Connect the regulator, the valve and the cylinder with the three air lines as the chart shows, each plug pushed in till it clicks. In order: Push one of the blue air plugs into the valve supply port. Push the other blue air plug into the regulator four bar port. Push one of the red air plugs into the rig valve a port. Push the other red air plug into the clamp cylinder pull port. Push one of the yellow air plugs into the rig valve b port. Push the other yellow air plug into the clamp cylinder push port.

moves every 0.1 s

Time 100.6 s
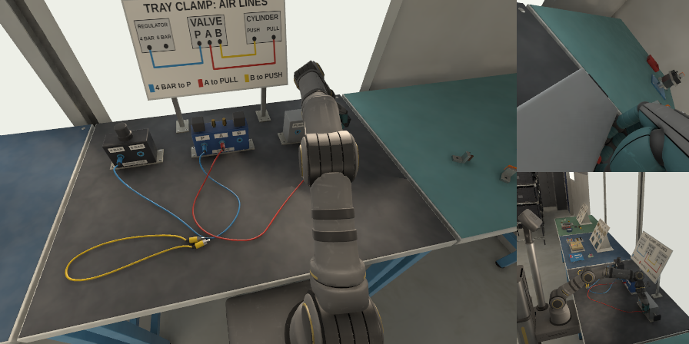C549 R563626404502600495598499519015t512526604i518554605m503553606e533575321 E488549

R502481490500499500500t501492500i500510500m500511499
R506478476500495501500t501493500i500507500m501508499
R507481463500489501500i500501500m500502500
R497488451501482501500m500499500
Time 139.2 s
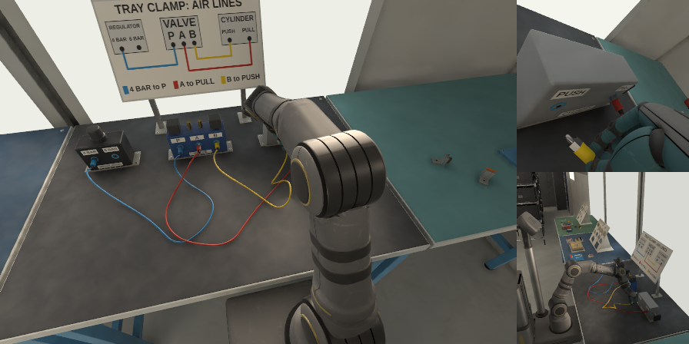C549 R521624385500600498579501561003t511531604i518547606m503544604e522553295 E488549

hold
hold
hold
R499500502500505500500
R497500503500509500500
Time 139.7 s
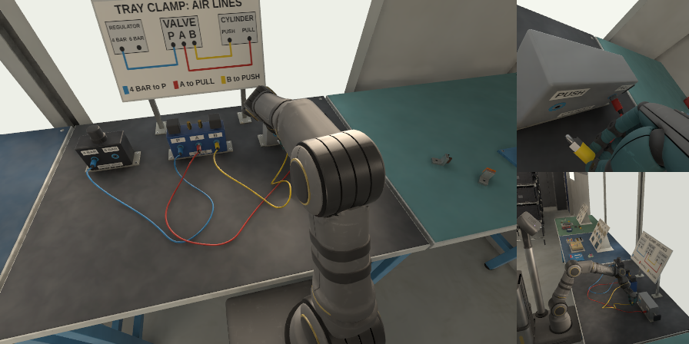C549 R521624385500600498581501559003t511531604i518547606m503544604e522553296 E488549

R495500505501515499500
R493500506501519499500
R492499506501523499500
R492499507501524500500
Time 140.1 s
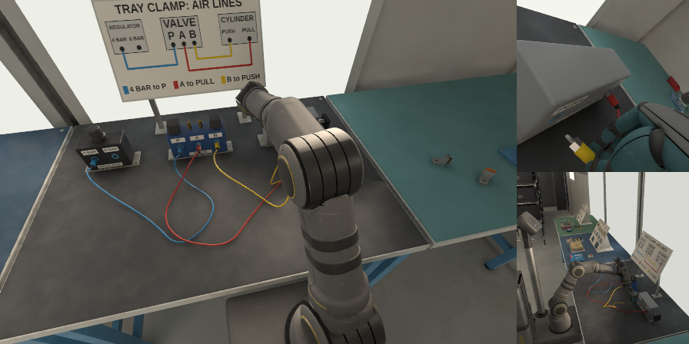C549 R518624387501600499591500541003t511531604i518547606m503544604e519556300 E488549

R492499507501524500500
R493500507501522500500
R494500508500516500500
R496500509500510500500
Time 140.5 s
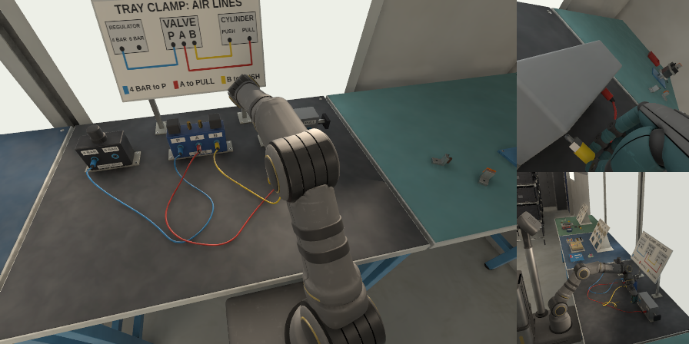C549 R516624389500600500598500519003t511531604i518547606m503544604e515562307 E488549

R497500510
R498500510
R499500508
hold
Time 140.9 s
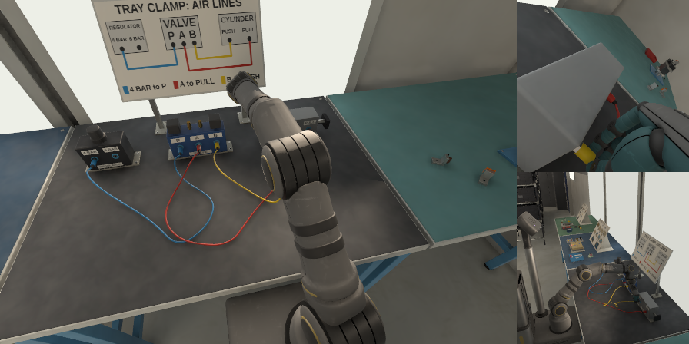C549 R515624391501600499599500516003t510531604i518548606m503544604e513566311 E488549

hold
hold
hold
R499500503500501500500t505520493i499486494m501495498
R498500503500503500500t505521492i498485494
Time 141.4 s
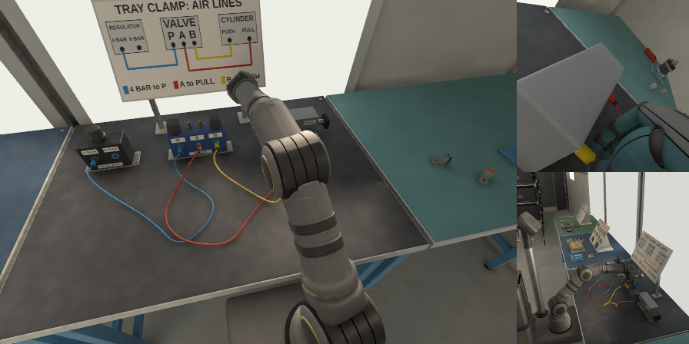C549 R515624392501600499599499516003t510531604i519547606m503545605e513566311 E488549

R498500504t505521491i498484493m501494497
R498500505t505521491
hold
hold
